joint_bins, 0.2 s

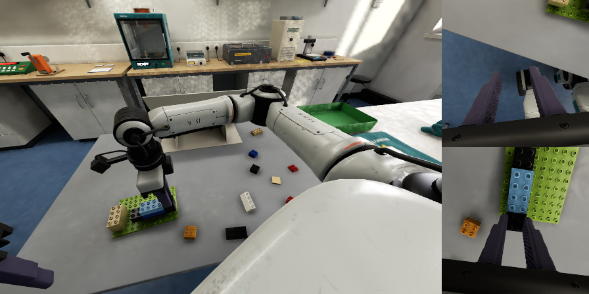R joints 86 26 -86 104 -93 93 9, 420 -71 83, 1 0 -100, 93 -37 1, 25. L joints 120 49 -111 124 -72 82 -110, 361 189 152, 0 0 -100, 0 -100 0, 45. Torso joints 298. Base. Head -39 41. Camera 135 -53 495, 59 -47 -66, -63 -78 0

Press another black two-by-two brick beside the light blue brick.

128 128 128 128 128 128 128 0 128 128 128 128 128 128 128 89 128 128 128 128 128 128
